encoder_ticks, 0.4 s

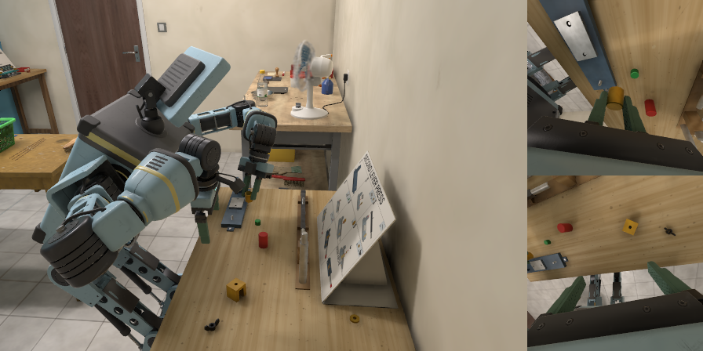R joints 150 70 -88 129 -59 95 -117, 364 -267 212, 0 19 -98, 0 -98 -19, 110. L joints 129 38 -90 114 -67 77 -44, 415 77 105, -22 -32 -92, 88 -47 -5, 27. Torso joints 323. Base. Camera 581 -1077 732, -9 90 -43, 100 9 -1
3758,2843,1043,3511,1371,3133,720,110,3511,2482,1025,3343,1291,2919,1548,27,323,0,0,2048

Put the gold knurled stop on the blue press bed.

3757,2843,1043,3511,1370,3132,720,110,3434,2469,1035,3409,1292,2883,1414,19,324,0,0,2048
